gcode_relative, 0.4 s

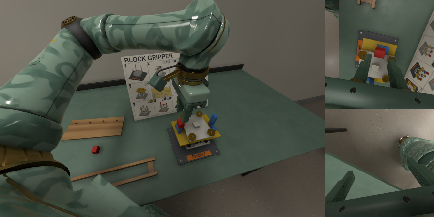R 387 -350 198, 1 0 -100, -100 5 -1, 110. L 412 92 192, -1 1 -100, 74 67 0, 35. Base. Head 29 46. Camera 185 38 445, 61 33 -72, 48 -88 0

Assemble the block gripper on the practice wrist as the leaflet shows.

M100 (base) 7.3 -23.6 3.1
